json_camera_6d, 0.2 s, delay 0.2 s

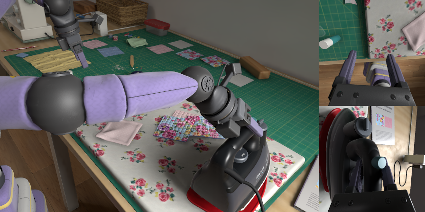R 186 55 537, 69 52 50, 68 -23 -70, 30. L -244 -144 809, 17 74 64, 50 49 -71, 54. Camera 530, 5 -83 -55
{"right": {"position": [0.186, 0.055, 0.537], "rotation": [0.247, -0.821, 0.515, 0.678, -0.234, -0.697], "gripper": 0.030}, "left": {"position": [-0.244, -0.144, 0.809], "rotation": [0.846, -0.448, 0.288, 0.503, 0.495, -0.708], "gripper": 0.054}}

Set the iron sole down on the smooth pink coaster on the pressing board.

{"right": {"position": [0.173, 0.044, 0.539], "rotation": [0.244, -0.822, 0.514, 0.675, -0.236, -0.699], "gripper": 0.000}, "left": {"position": [-0.245, -0.144, 0.809], "rotation": [0.846, -0.449, 0.288, 0.504, 0.493, -0.709], "gripper": 0.054}}
